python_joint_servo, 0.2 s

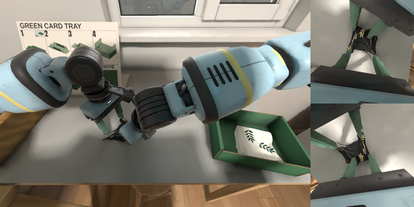R joints 145 11 -109 115 74 -52 62, 457 76 797, 31 37 -88, 77 -64 0, 36. L joints 120 38 -76 112 92 -99 -43, 477 144 815, -4 -5 -100, -89 45 2, 64. Torso joints 252. Base. Head 0 46. Camera 239 -1 1154, 70 0 -72, 0 -100 0
right.servo_j([2.532, 0.197, -1.910, 2.006, 1.294, -0.905, 1.085])
right.gripper.move(0.036)
left.servo_j([2.091, 0.664, -1.327, 1.948, 1.606, -1.730, -0.757])
left.gripper.move(0.064)
torso.move(0.252)
base.move(0.000, 0.000, 0.000)
head.move(-0.001, 0.799)

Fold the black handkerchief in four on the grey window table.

right.servo_j([2.512, 0.190, -1.924, 1.992, 1.292, -0.895, 1.079])
left.servo_j([2.092, 0.649, -1.348, 1.947, 1.571, -1.740, -0.748])
